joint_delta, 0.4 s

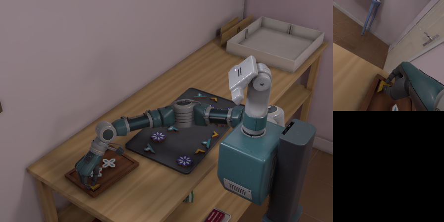R joints 78 -7 -83 53 93 -55 -29, 573 270 873, 1 2 -100, 13 99 2, 0, tips 15 36 124, 16 56 125, 7 45 63, -10 43 56, -22 42 51. Torso joints 641. Base. Camera -396 1088 2091, 48 -66 -58, -81 -59 0

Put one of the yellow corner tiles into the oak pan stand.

R500500500500500500500503t500497500i499504500m500499501r500500500l500500500
